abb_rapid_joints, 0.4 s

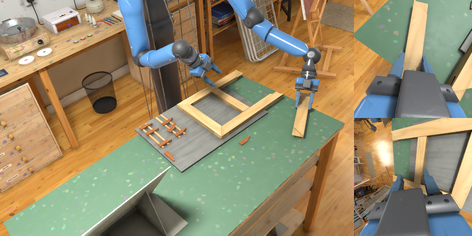R joints -8 -6 129 33 -100 7, 415 -50 165, 23 57 -79, 29 -81 -50, 55. L joints 13 36 40 43 -67 -85, 693 216 21, 37 -56 -74, -84 -54 -1, 45. Torso joints 722. Base. Camera 1387 -829 1028, -66 38 -65, 58 81 -11
T_ROB_R: MoveAbsJ [-7.8,-5.9,128.6,32.7,-99.8,7.1], vmax, fine, tool0;
T_ROB_R: g_MoveTo 54.7;
T_ROB_L: MoveAbsJ [13.2,36.5,40.1,43.3,-66.7,-85.0], vmax, fine, tool0;
T_ROB_L: g_MoveTo 44.7;
Set_torso [721.7];
Set_base [0.0,0.0,0.0];

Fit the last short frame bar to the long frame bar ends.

T_ROB_R: MoveAbsJ [-7.9,-6.0,128.7,32.7,-99.8,7.2], vmax, fine, tool0;
T_ROB_L: MoveAbsJ [13.6,25.1,67.6,38.9,-75.8,-69.5], vmax, fine, tool0;
T_ROB_L: g_MoveTo 34.7;
